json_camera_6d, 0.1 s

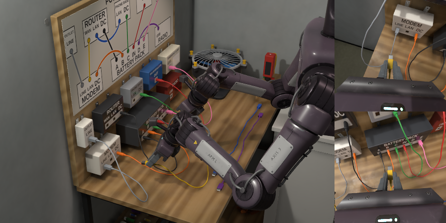R 46 27 1774, -44 54 71, 61 -40 68, 14. L -56 171 1621, -56 65 52, 21 -50 84, 14. Base. Camera 1085, -1 -86 -50
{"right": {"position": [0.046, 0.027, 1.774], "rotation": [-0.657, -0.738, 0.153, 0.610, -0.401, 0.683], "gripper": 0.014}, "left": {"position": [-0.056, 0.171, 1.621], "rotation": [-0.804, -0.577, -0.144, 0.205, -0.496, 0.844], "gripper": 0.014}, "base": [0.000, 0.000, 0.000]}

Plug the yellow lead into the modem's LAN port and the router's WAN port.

{"right": {"position": [0.036, 0.028, 1.769], "rotation": [-0.681, -0.724, 0.116, 0.563, -0.416, 0.714], "gripper": 0.000}, "left": {"position": [-0.081, 0.173, 1.647], "rotation": [-0.794, -0.599, -0.104, 0.261, -0.490, 0.832], "gripper": 0.000}, "base": [0.000, 0.000, -0.001]}
